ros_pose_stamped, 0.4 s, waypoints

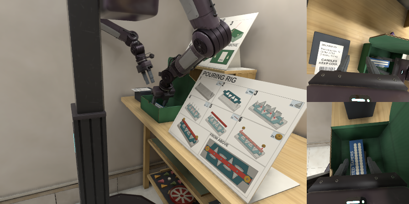R 272 164 46, 0 51 -86, 100 0 -1, 58. L 292 337 141, 30 -26 -92, 15 -94 32, 50. Base. Camera -178 -745 357, 40 87 -28, 91 -41 3
right_pose: {position: {x: 0.2718, y: 0.1636, z: 0.0456}, orientation: {x: -0.683, y: -0.681, z: -0.183, w: 0.187}}
right_gripper: {position: 0.0579}
left_pose: {position: {x: 0.2918, y: 0.3367, z: 0.1408}, orientation: {x: 0.974, y: 0.096, z: 0.139, w: 0.149}}
left_gripper: {position: 0.0503}
base: {forward: 0.0000, left: 0.0000, turn_left: 0.000}

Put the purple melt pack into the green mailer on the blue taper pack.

right_pose: {position: {x: 0.2720, y: 0.1335, z: 0.1118}, orientation: {x: -0.689, y: -0.676, z: -0.184, w: 0.186}}
left_pose: {position: {x: 0.2918, y: 0.3362, z: 0.1410}, orientation: {x: 0.974, y: 0.096, z: 0.139, w: 0.148}}
